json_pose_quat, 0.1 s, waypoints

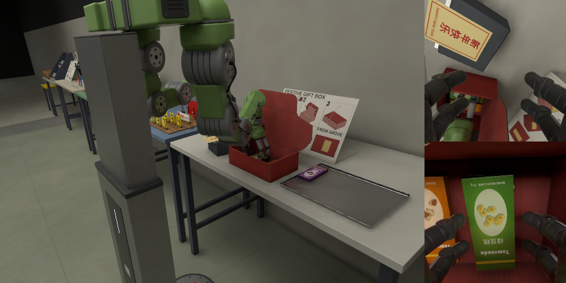R 498 70 42, 0 0 -100, 0 100 0, 65, tips 18 -41 146, 18 40 146, -18 40 146, -18 -41 146. L 532 303 199, 8 -30 -95, 97 26 0, 66, tips 18 41 146, 18 -41 147, -18 -41 147, -18 41 147. Base. Camera -372 -832 598, 54 76 -36, 80 -60 -7
{"right": {"position": [0.498, 0.070, 0.042], "rotation": [0.000, 0.002, 1.000, -0.001], "gripper": 0.065, "thumb": [0.018, -0.041, 0.146], "index": [0.018, 0.040, 0.146], "middle": [-0.018, 0.040, 0.146], "ring": [-0.018, -0.041, 0.146]}, "left": {"position": [0.532, 0.303, 0.199], "rotation": [0.125, 0.600, 0.784, -0.097], "gripper": 0.066, "thumb": [0.018, 0.041, 0.146], "index": [0.018, -0.041, 0.147], "middle": [-0.018, -0.041, 0.147], "ring": [-0.018, 0.041, 0.147]}, "base": [0.000, 0.000, 0.000]}

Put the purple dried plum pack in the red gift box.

{"right": {"position": [0.498, 0.064, 0.095], "rotation": [-0.001, 0.001, 1.000, -0.002], "index": [0.018, 0.041, 0.146], "middle": [-0.018, 0.041, 0.146], "ring": [-0.018, -0.042, 0.146]}, "left": {"rotation": [0.125, 0.604, 0.782, -0.095]}}
